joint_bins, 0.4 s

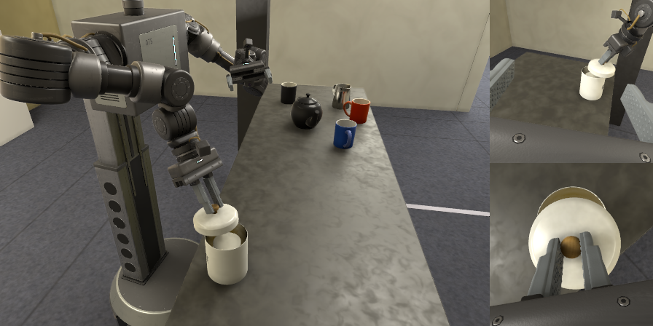R joints 115 59 -124 128 -71 -29 -4, 500 -420 179, 48 -19 -86, -35 -94 0, 19. L joints 43 30 -39 140 -42 -32 -109, 442 -4 334, 44 -90 -7, -89 -42 -17, 110. Torso joints 869. Camera 777 -965 651, -30 81 -51, 94 35 0

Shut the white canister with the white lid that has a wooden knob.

121 129 130 115 138 126 111 15 128 128 128 128 128 128 128 255 128
